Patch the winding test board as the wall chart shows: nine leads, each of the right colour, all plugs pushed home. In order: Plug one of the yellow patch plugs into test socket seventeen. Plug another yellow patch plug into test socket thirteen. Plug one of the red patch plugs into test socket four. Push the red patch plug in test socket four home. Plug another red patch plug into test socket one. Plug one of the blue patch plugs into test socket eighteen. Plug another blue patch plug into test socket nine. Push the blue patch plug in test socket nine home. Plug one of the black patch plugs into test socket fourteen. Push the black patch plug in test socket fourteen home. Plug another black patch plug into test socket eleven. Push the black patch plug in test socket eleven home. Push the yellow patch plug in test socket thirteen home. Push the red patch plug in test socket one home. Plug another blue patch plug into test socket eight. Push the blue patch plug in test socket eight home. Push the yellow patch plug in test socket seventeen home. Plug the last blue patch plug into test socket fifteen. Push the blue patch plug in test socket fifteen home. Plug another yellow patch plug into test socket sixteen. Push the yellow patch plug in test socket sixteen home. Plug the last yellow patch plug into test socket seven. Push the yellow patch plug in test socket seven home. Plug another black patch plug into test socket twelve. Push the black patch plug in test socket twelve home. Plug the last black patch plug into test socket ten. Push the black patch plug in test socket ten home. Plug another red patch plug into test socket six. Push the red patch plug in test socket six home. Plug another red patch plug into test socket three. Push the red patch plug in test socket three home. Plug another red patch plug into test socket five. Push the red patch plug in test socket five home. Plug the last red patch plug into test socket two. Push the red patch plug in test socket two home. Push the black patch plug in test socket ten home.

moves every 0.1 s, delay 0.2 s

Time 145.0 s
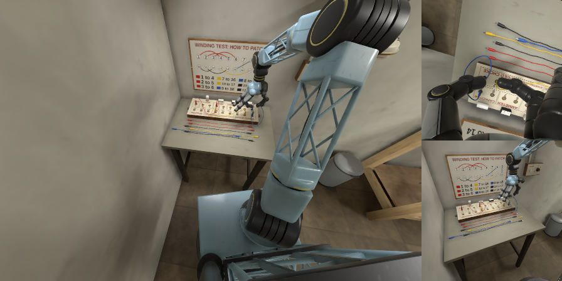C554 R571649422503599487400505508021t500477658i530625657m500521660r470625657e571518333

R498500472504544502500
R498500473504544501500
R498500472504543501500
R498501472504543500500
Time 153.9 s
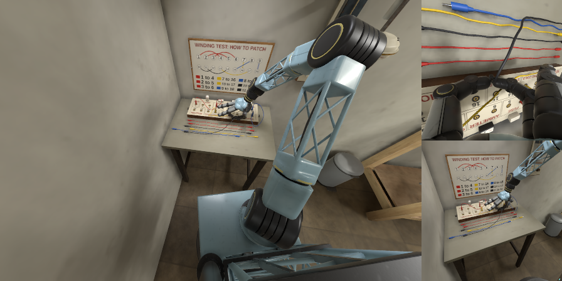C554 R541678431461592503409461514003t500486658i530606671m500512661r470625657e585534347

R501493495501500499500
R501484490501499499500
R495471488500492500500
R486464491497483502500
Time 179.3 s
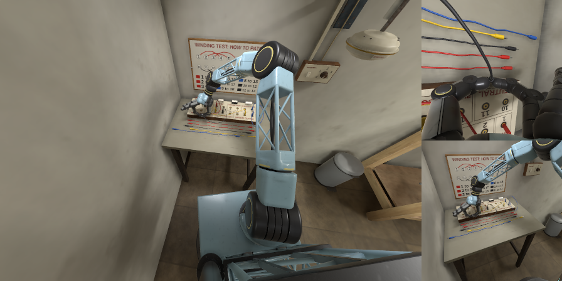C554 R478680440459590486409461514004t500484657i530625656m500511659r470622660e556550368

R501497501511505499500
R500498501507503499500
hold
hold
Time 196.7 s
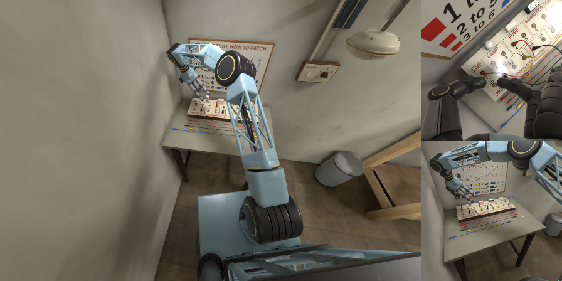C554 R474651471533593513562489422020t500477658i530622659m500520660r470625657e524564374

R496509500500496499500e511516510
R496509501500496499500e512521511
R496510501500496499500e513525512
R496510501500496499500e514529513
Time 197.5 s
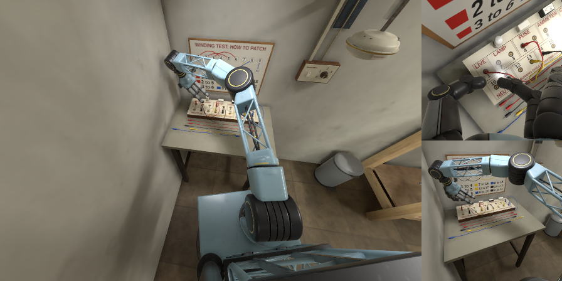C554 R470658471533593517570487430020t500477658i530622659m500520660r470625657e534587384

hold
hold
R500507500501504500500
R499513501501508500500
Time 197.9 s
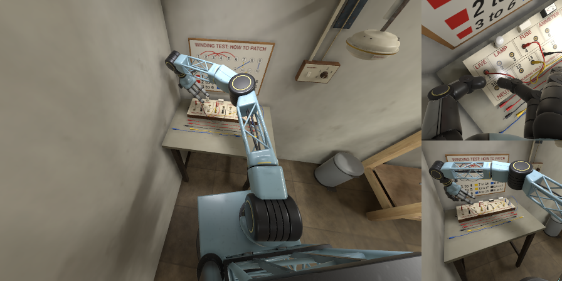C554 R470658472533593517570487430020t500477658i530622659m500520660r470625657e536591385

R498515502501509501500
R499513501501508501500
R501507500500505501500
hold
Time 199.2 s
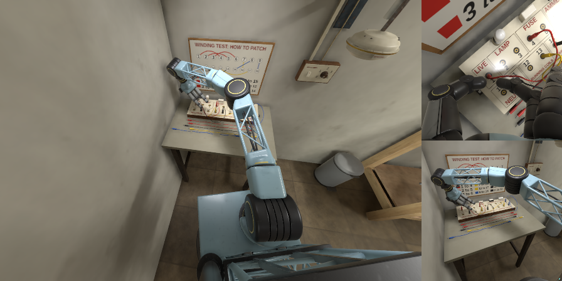C554 R471671473535593514560489421015t500479657i530619662m500517659r470624658e532599387

R500507500i500503497m500502501r500504496
Rt500500501i500503497m500502501r500503497
Ri500507494r500503497
hold
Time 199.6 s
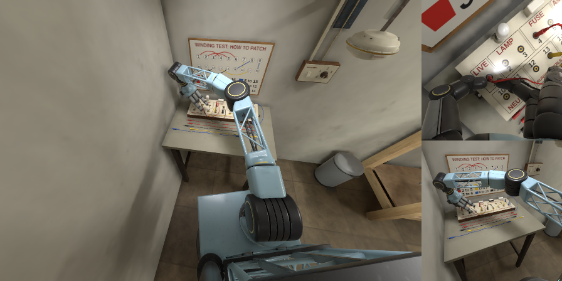C554 R471675473535593514560489421016t500479658i530617663m500518660r470622659e533600387

Rt500502500m500498500r500503497
Rt500505500m500495500
Rt500505500
Rt500504500m500495500r500503497
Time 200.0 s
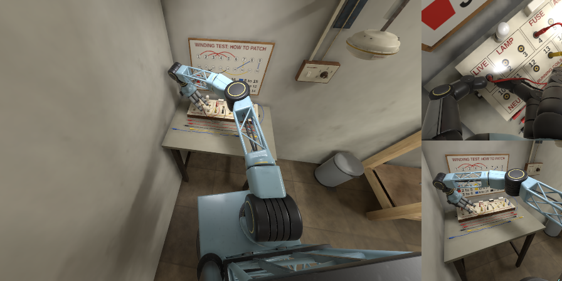C554 R471675473535593514560489421013t500481658i530624658m500517660r470622660e533600387

Rt500504500m500495500
Rt500504500m500495500
Rt500504500m500495500
Rt500501499m500497499
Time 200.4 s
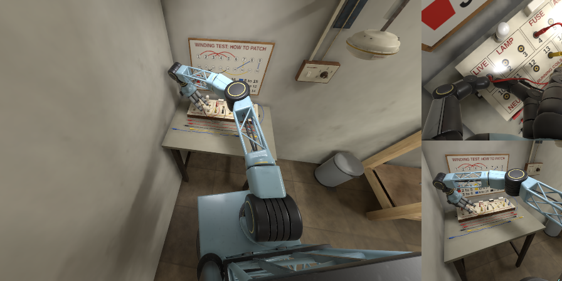C554 R471675473535593514560489421003t500485658i530624658m500511660r470621660e533600387

Rt500504497i500498501m500493496r500502499
Rt500505497i500497503m500492496r500499500
Ri500496503m500492496r500498501
R501502500t500506497i500498501m500491495r500495504
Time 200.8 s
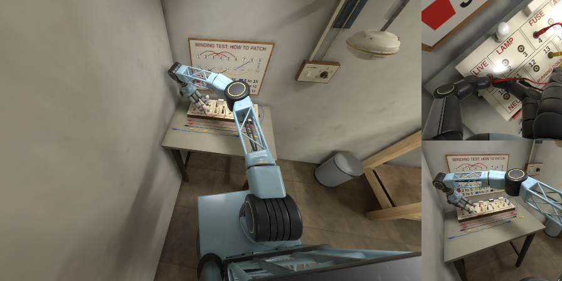C554 R471675473535593514560489421000t500486658i530619662m500509660r470620661e533600387

R501505500i500499501r500494505
R501508500t500507496m500490494r500493505
R500510500i500502498m500489494r500494504
R500511500m500488494r500495503
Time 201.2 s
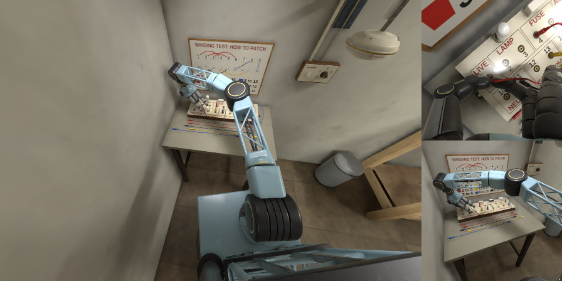C554 R470676474535593514560490421000t500486658i530616664m500510660r470613666e533600387

R501512500
Rt500508496i500495503m500486493r500497502
R501511500t500509496i500493505r500497502
Ri500492505m500485492r500497502
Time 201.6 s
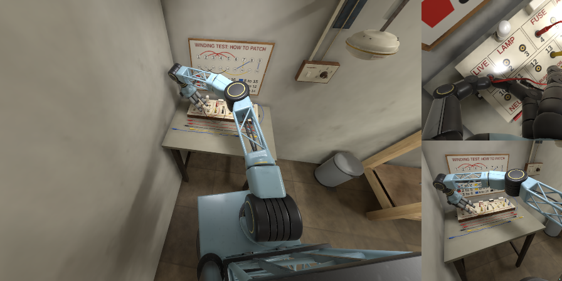C554 R470677474535593515560490421001t500486657i530615665m500510660r470610668e532601388

Rt500510496i500493504m500484492r500497502
R501510500i500496502
R501505500t500505497i500503498m500490494r500503498
R501501500t500497500i500512492m500501498r500512492
Rt500492501i500518487m500509500r500517487
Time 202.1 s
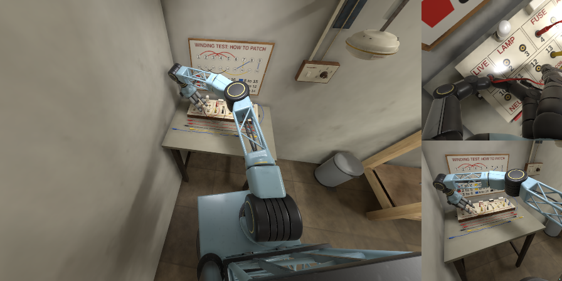C554 R470676474535593514560490421001t500486657i530606670m500510660r470606670e532601387

R501500500t500491502m500511501r500514489
Rt500491502m500510502
R500498500501500501500t500496501m500504501
R498491500504500503500t500499500e515496500
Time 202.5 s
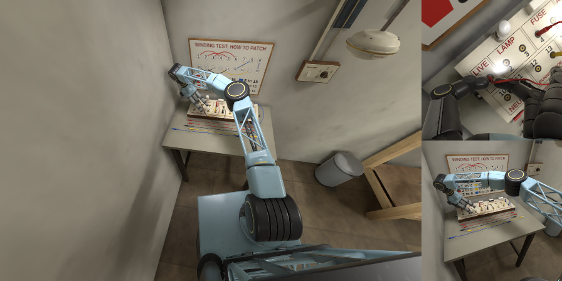C554 R471677474535593514560489421016t500479658i530623658m500518660r470622659e532600387

R496482500509500507500
R494472501512503510500
R492463502512506512500
R487452506508506514500e518479496
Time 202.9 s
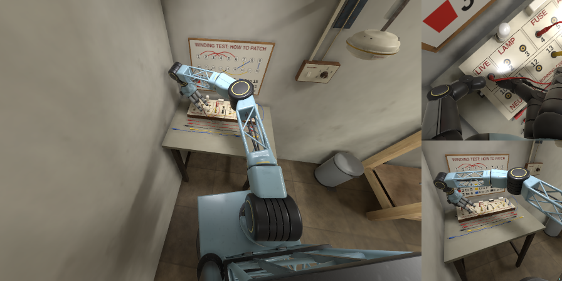C554 R469670474527593524559504419020t500477658i530624657m500521660r470624657e541595387

R483445507503504516500e511483496
R477449493498504515500e505485496
R473461472494506512500e502487496
R471482451491510508500e501492497
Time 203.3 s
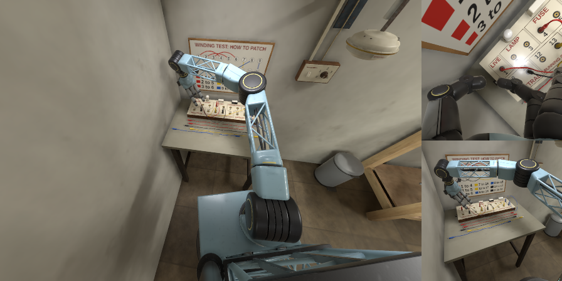C554 R462650476511595530551520416020t500477658i530624657m500521660r470624657e547586385

R472501437488515505500e500497498
R473511430487520505500e499502501
R473512428487523505500e501504501
R474513429487524506500e503507502
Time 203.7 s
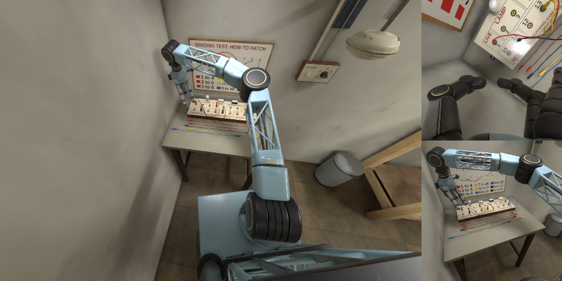C554 R449645449503599513528512405020t500477658i530624657m500521660r470624657e547584384

R475517432487524507500e506510503
R479531443489520506500e508518505
R485545457491515505500e508527507
R491553474494509504500e507530507
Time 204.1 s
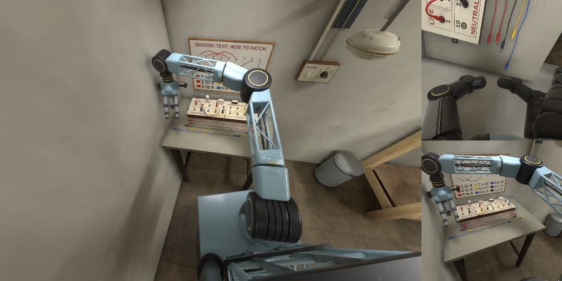C554 R439650424497600499496499400020t500477658i530624657m500521660r470624657e550587385

R497551488e504528506
R500539496e503521504
R500527499e501516503
R500513500
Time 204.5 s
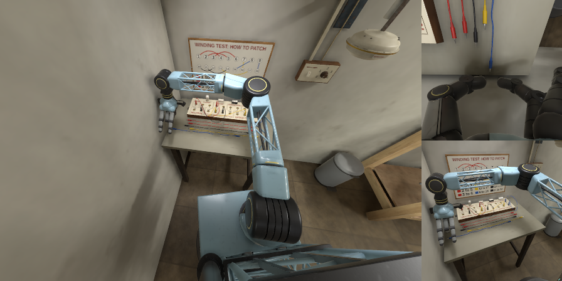C554 R435671414493600494485493401020t500477658i530624657m500521660r470624657e552598388

hold
R501501500
hold
hold
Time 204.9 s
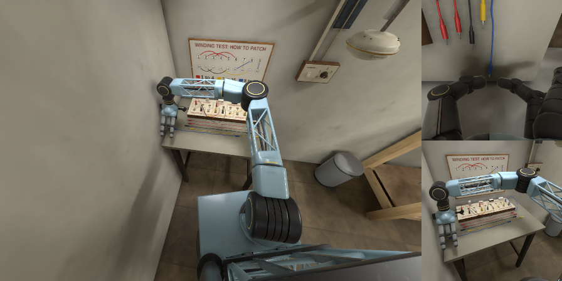C554 R435676414493600494485492401020t500477658i530624657m500521660r470624657e552601388

hold
R499509499500501500500t500501499m500499499
R499521499500502500500t500503499i500498502m500496498r500498502
R499529499500503500500t500501500i500501500m500499500r500501500e500516502
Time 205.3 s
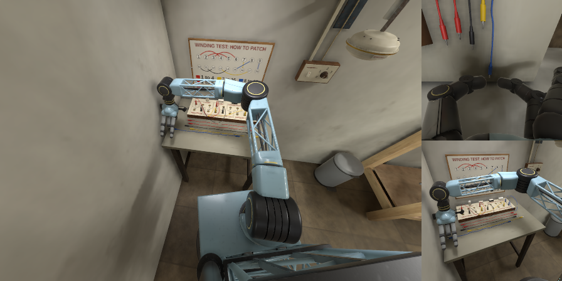C554 R435678414493600494485492401020t500477658i530624657m500520660r470624657e552601388

R499531499500503501500t500502499i500498502m500497499r500498502e501518502
R499529499t500504499i500495504m500494498r500493506e500517502
R500521499t500505498i500491508m500493497
R500511499t500500501i500505496m500502502r500503497
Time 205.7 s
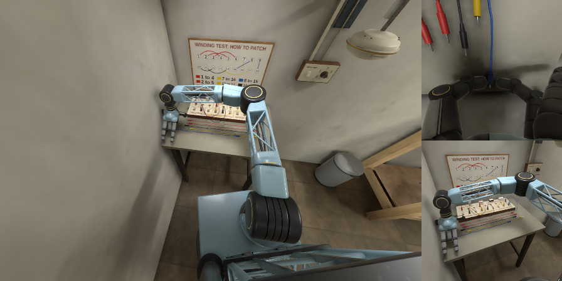C554 R435690413492599494481492402014t500480657i530621660m500517659r470622659e552608389

Rt500497503r500506495
Rt500495504i500507494m500506503
Rt500494505
Rt500497504m500501502
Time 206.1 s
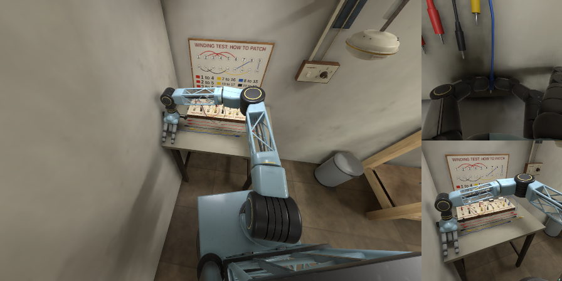C554 R434692413492599494481493402010t500483655i530624657m500516658r470625657e551608389

Rt500501504m500497502
R500505500t500502503
Rt500503503m500496501
R500506499m500496501
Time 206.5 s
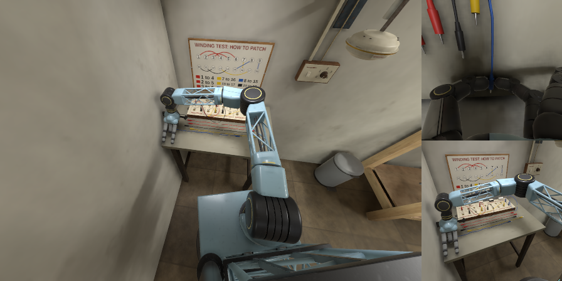C554 R434692413492599494481493402008t500484656i530625657m500515660r470625657e551608389

Rt500499501m500497499
Rt500504498i500497503m500489494r500497503
Rt500509495i500493506m500482489r500493506
R500504499t500511494i500491508m500480487r500491508
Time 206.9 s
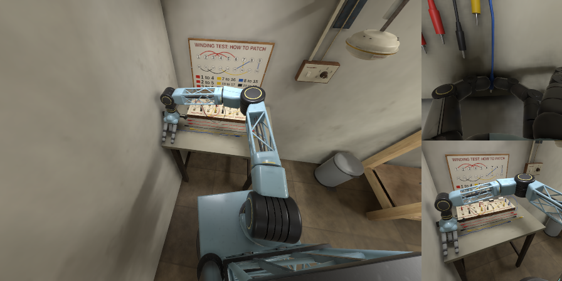C554 R435692414492599494481493402004t500485655i530623658m500512659r470623658e552608389

R500495497t500512495i500492506m500480488r500492506
R500486494i500492506r500492506
R499482477i500493505m500480488r500493505e503490499
R498486456t500513493m500479487r500497502e505491499
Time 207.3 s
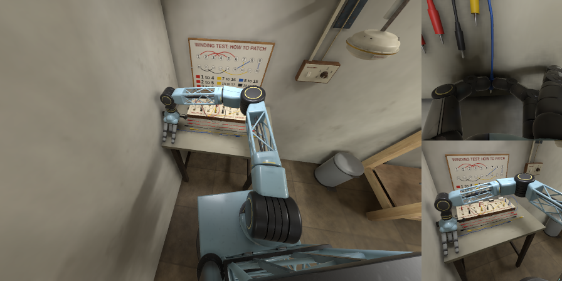C554 R435689412492599494481493402003t500486656i530611668m500511659r470611668e552606389

R497491441e506488498
R497493434e502487498
R497494431e498488498
R497494430e494490499
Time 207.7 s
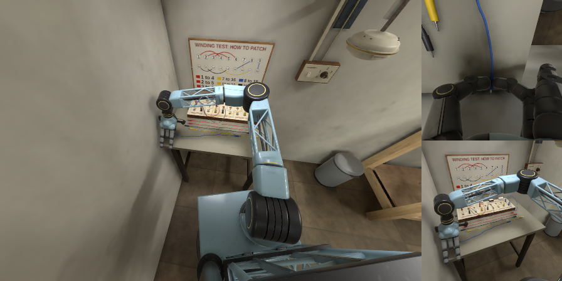C554 R434685389492599495481493402002t500486656i530606672m500511659r470605672e554601388

R497494430i500502499e490491499
R498494433499501499500e484488498
R505494452497507497500e491490498
R514493478494515496500e504492498
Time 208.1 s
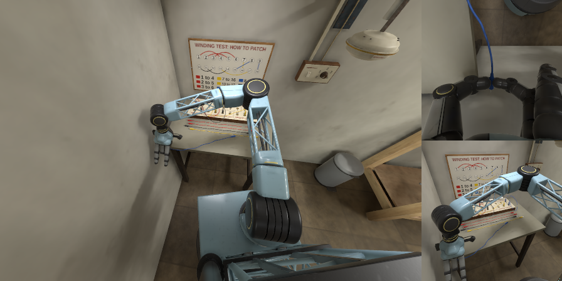C554 R433682359492600495480494402002t500486656i530607671m500511659r470605672e550596387

R526493516490524494500e524499499
R535493546487531493500e540506499
R540494562485534494500e547510497
R541495564485535495500e547510495
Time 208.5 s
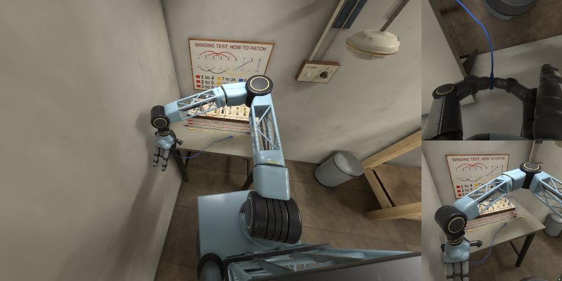C554 R443679363497599485449485415002t500486656i530608670m500511659r470605672e559594386

R540495563485534497500e546514494
R540495563485533499500e544516493
R541495563485533501500e543517491
R541495562486533503500e543519489
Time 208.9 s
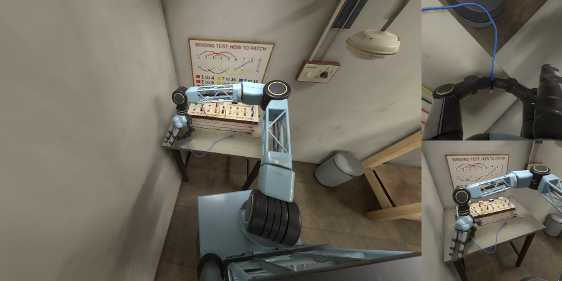C554 R462677393486592464411472463002t500486656i530608670m500511659r470605672e579600384

R539497562488531505500e538519489
R536500559490527505500e531520490
R525510549494518502500e512518497
R513519538497509498500
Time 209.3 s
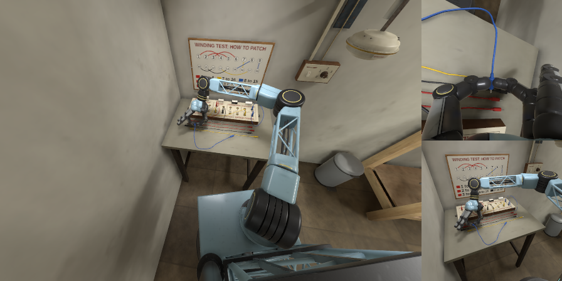C554 R478676419463583459407463510002t500486656i530608670m500511659r470605672e596609379

R504521527499502496500t500513493m500478486
R502517520501500496500
R501510510
R500503503
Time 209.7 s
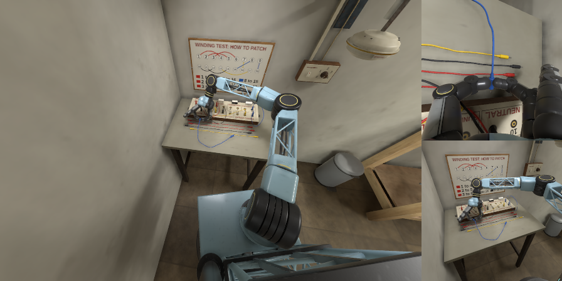C554 R480683430464584459407467515002t500486657i530608670m500511660r470605672e591613381

R500500500
hold
hold
hold
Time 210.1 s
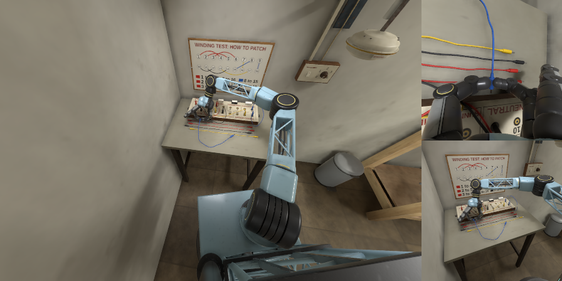C554 R480684431465584460406468514002t500486657i530608670m500512660r470605672e590613382

hold
Ri500505496m500477485r500505496
Ri500506496
Ri500508494
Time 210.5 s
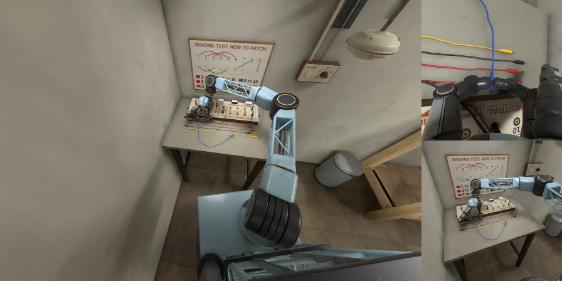C554 R480684431465585460406468514002t500486657i530610669m500511660r470605672e590613382

Ri500509493
Ri500508494
Ri500508493r500506496
Ri500507494
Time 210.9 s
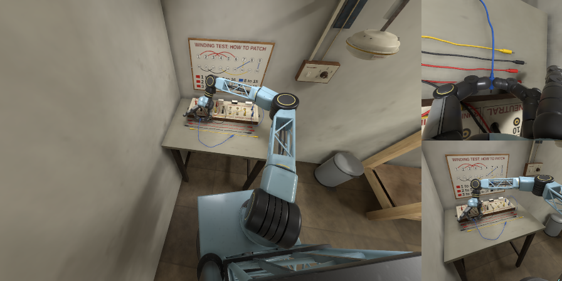C554 R480684431465585460406468514002t500486657i530619662m500511660r470604673e590612382

hold
hold
hold
Re497486500
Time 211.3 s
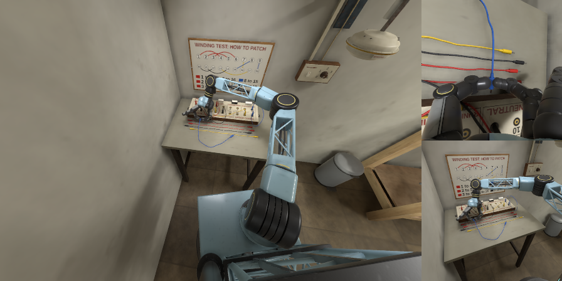C554 R480684431465585460406468514002t500486657i530625657m500511660r470607671e590613382

Re495477500
Re493476500
Re494476499
R500500500e492474499
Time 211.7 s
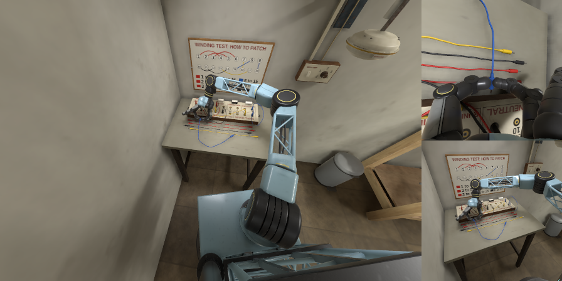C554 R480684431465584459406468514002t500486657i530625657m500511660r470607671e589606382

Re491475499
R500500500e490477499
Re490479499
Re490479498
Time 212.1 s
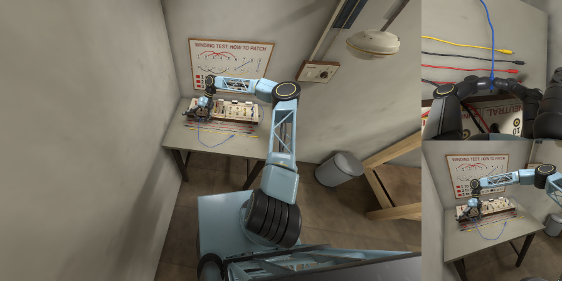C554 R480684431465584460406468514002t500486657i530625657m500511660r470607671e585595381

Re489479498
Re488480498
R500499501e488483499
R501497506e491491500
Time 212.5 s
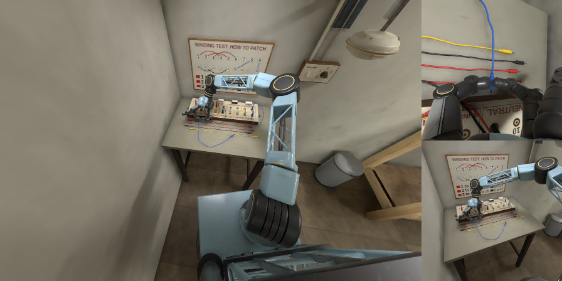C554 R480684431465585460406468514002t500486657i530625657m500511660r470607671e580586380

R503496511501500500500
R505494511503501502500
R505492509505501503500
R506492510508503503500
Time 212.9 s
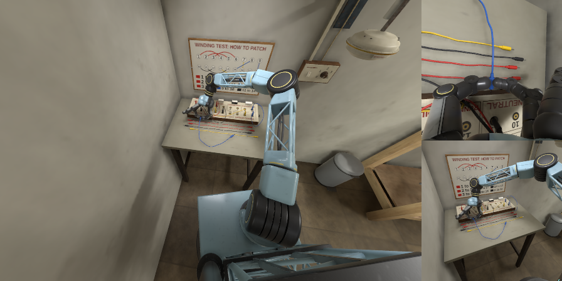C554 R482682434463585462407466514002t500486658i530625657m500511660r470607671e579584380

R504493509510504502500
R504494507513505500500
R502496504514505500500
R501496503514506499500
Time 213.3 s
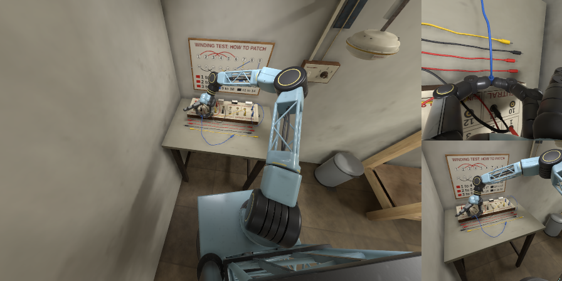C554 R483680438460589478408462514003t500485659i530625657m500511660r470607671e584577376

R502497503514506498500
R501497502513505498500
R501497501511504499500
hold
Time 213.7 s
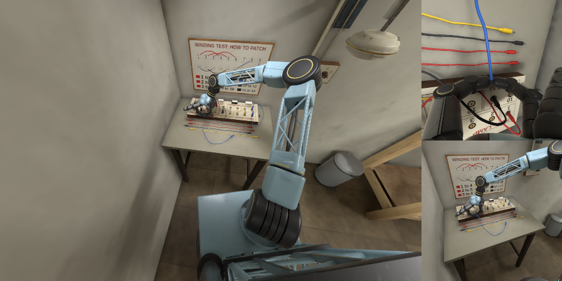C554 R483679439461592498409462514003t500485659i530625657m500511660r470607671e586564370

R500499501502501500500
hold
hold
R500500500
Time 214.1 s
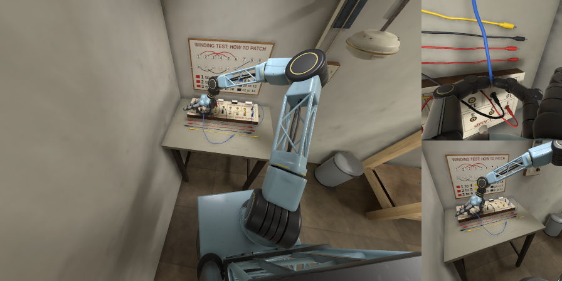C554 R483678440461592502409461514003t500485659i530625657m500511661r470607671e585561368

hold
hold
R502493495501500499500
R504485489502499499500
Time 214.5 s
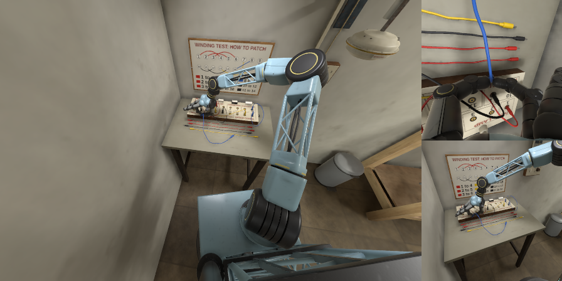C554 R484678439461592502409462514003t500485659i530625657m500511661r470607671e585561368

R512476485501491500500
R523471486499479501500
R530473490496473501500e529514496
R529477493494471502500e514512501
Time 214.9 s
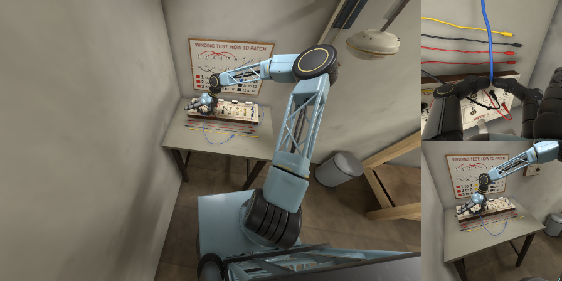C554 R491668433461592496408461495003t500485659i530625656m500511661r470607671e592557363

R526480495494470502500e503509504
R535482499494467500500e499515509
R545483504494464498500
R554487510495462497500
